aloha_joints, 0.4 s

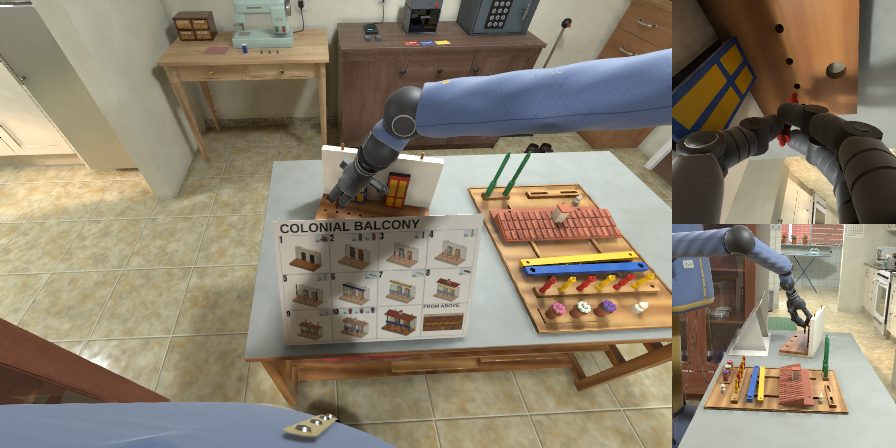R joints 98 11 -108 106 -47 -14 10, 709 253 890, 24 43 -87, -97 18 -18, 0, tips 0 -12 176, 15 3 175, -15 13 178. Torso joints 670. Base. Camera 129 27 1482, 60 25 -76, 38 -93 0
[1.707, 0.190, -1.892, 1.851, -0.813, -0.241, 0.169, 0.00, 0.000, -0.012, 0.176, 0.015, 0.003, 0.175, -0.015, 0.013, 0.178, 0.670, 0.000, 0.000, 0.000]

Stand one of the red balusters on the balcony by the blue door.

[1.701, 0.184, -1.898, 1.846, -0.814, -0.248, 0.166, 0.00, 0.000, -0.003, 0.172, 0.015, 0.002, 0.174, -0.015, -0.003, 0.171, 0.670, 0.000, 0.000, 0.000]
